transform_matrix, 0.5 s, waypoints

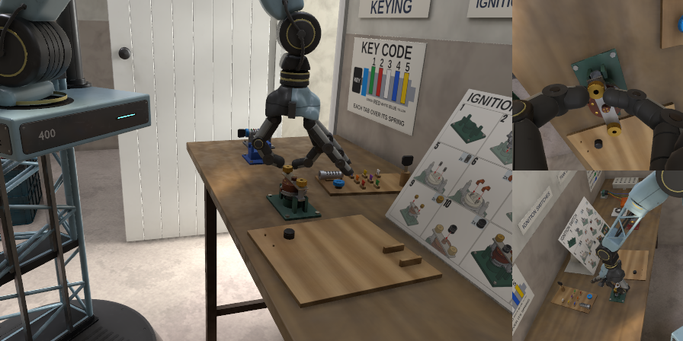R 540 254 81, -1 0 -100, 93 38 -1, 14, tips 0 -22 158, 30 124 157, 0 16 160, -30 124 158. Camera 887 -555 376, -44 83 -33, 88 48 3
matrix: -0.377 0.926 -0.010 0.540 0.926 0.377 0.002 0.254 0.005 -0.008 -1.000 0.081; gripper: 0.014; thumb: 0.000 -0.022 0.158; index: 0.030 0.124 0.157; middle: 0.000 0.016 0.160; ring: -0.030 0.124 0.158

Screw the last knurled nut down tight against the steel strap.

matrix: 0.585 0.811 -0.009 0.539 0.811 -0.585 0.001 0.253 -0.004 -0.008 -1.000 0.081; gripper: 0.000; thumb: 0.000 -0.013 0.155; index: 0.030 0.110 0.169; middle: 0.000 0.004 0.154; ring: -0.030 0.110 0.169
